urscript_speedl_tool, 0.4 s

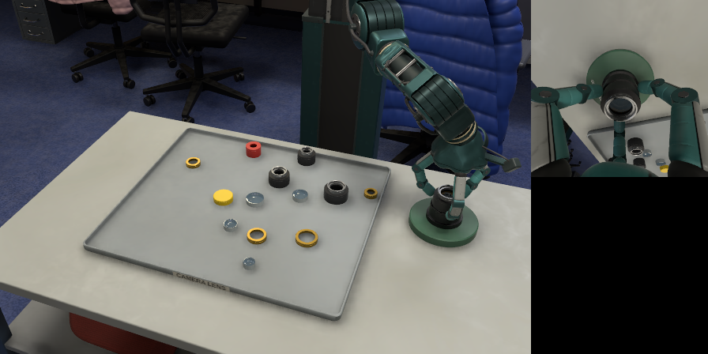R 336 693 841, 0 100 0, -92 0 -40, 56, tips 0 -35 142, 34 20 149, -30 17 140. Base. Camera 755, -1 60 80, 100 1 0

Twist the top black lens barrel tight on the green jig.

speedl(in_tool([-0.001, 0.000, 0.003, 0.00, 0.01, 0.30]), a=5)
rq_move(155)
set_thumb([0.000, 0.000, 0.000])
set_index([0.002, 0.002, 0.001])
set_middle([-0.008, 0.005, 0.012])
set_base([0.000, 0.000, 0.000])
